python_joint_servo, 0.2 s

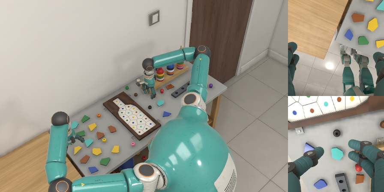R joints 95 102 -74 120 101 -80 69, 410 -367 133, 0 0 -100, 88 -48 0, 42, tips 0 -30 145, 12 29 146, -12 29 147. L joints 115 78 -70 105 -72 99 -35, 476 240 252, 0 0 -100, 0 -100 0, 126, tips 0 75 145, 12 -74 147, -12 -74 147. Torso joints 415. Base. Camera -272 726 1434, 39 -58 -71, -86 -51 -4
right.servo_j([1.657, 1.783, -1.286, 2.099, 1.758, -1.391, 1.206])
right.gripper.move(0.042)
right.move_thumb(0.000, -0.030, 0.145)
right.move_index(0.012, 0.029, 0.146)
right.move_middle(-0.012, 0.029, 0.147)
left.servo_j([2.012, 1.360, -1.224, 1.831, -1.256, 1.725, -0.607])
left.gripper.move(0.126)
left.move_thumb(0.000, 0.075, 0.145)
left.move_index(0.012, -0.074, 0.147)
left.move_middle(-0.012, -0.074, 0.147)
torso.move(0.415)
base.move(0.000, 0.000, 0.000)

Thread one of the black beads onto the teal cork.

right.servo_j([1.559, 1.742, -1.328, 2.102, 1.662, -1.273, 1.232])
